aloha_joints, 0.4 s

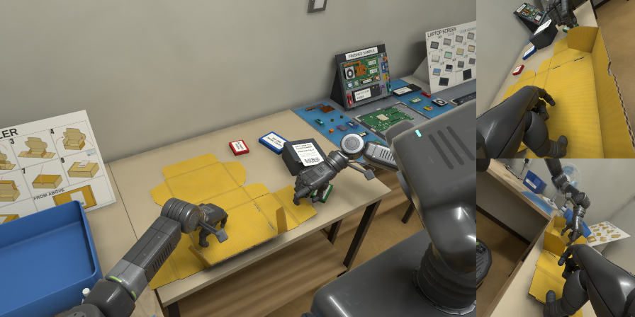R joints 54 56 -57 92 119 -65 -72, 445 -196 825, 0 29 -96, 1 96 29, 34, tips 16 14 110, 15 81 111, 6 43 75, -10 40 66, -21 39 60. L joints 65 42 -74 100 72 -50 -7, 492 91 793, 3 -2 -100, -50 87 -3, 42, tips 13 -9 119, 15 -89 123, 6 -44 74, -10 -40 66, -22 -39 60. Torso joints 242. Base. Camera -29 321 1566, 66 -38 -65, -48 -88 2
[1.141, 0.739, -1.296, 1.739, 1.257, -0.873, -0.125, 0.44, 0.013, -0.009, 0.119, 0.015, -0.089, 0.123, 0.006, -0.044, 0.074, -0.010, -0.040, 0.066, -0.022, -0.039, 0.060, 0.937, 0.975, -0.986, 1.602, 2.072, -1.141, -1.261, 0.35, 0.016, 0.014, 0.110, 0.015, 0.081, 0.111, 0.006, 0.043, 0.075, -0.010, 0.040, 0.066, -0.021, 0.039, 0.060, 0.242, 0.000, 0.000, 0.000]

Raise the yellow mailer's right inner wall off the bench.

[1.123, 0.728, -1.313, 1.709, 1.259, -0.869, -0.149, 0.28, 0.011, -0.011, 0.119, 0.016, -0.082, 0.123, 0.006, -0.044, 0.074, -0.010, -0.040, 0.067, -0.021, -0.039, 0.060, 0.876, 0.944, -0.987, 1.533, 2.064, -1.127, -1.349, 0.35, 0.015, 0.013, 0.110, 0.015, 0.081, 0.111, 0.006, 0.043, 0.074, -0.010, 0.040, 0.066, -0.021, 0.039, 0.060, 0.241, 0.000, 0.000, 0.000]
